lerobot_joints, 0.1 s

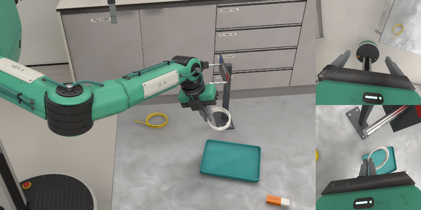R joints 83 44 -93 81 73 -64 -20, 752 -307 994, 37 2 -93, 82 -48 31, 4. L joints 106 30 -85 109 -73 98 -99, 496 73 1225, 0 0 -100, 0 -100 0, 110. Torso joints 723. Camera 492 -1160 1698, 9 80 -59, 99 -16 -5
{"right_j1.pos": 83.3, "right_j2.pos": 44.4, "right_j3.pos": -93.2, "right_j4.pos": 81.3, "right_j5.pos": 72.9, "right_j6.pos": -63.8, "right_j7.pos": -20.3, "right_grip.pos": 4, "left_j1.pos": 105.7, "left_j2.pos": 29.9, "left_j3.pos": -84.9, "left_j4.pos": 109.0, "left_j5.pos": -73.0, "left_j6.pos": 97.6, "left_j7.pos": -99.2, "left_grip.pos": 100, "t1.pos": 722.7}

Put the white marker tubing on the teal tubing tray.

{"right_j1.pos": 83.9, "right_j2.pos": 41.2, "right_j3.pos": -93.9, "right_j4.pos": 71.6, "right_j5.pos": 78.8, "right_j6.pos": -70.9, "right_j7.pos": -32.0, "right_grip.pos": 6, "left_j1.pos": 105.6, "left_j2.pos": 30.0, "left_j3.pos": -84.9, "left_j4.pos": 109.0, "left_j5.pos": -72.9, "left_j6.pos": 97.6, "left_j7.pos": -99.2, "left_grip.pos": 100, "t1.pos": 722.7}
